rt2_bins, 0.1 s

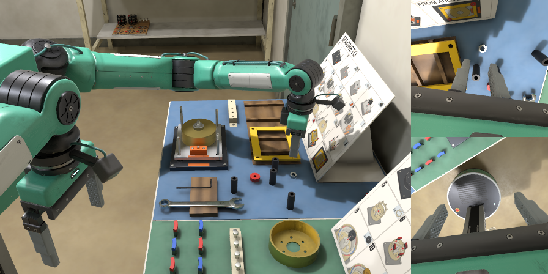R 404 -130 284, 0 0 -100, 0 -100 0, 110. L 661 445 77, -1 -1 -100, 2 -100 1, 30. Base. Camera 730 -471 731, -27 78 -57, 95 31 -2

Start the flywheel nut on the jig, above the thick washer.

0 128 128 128 128 128 128 0 128 128 125 127 128 129 185 128 128 128
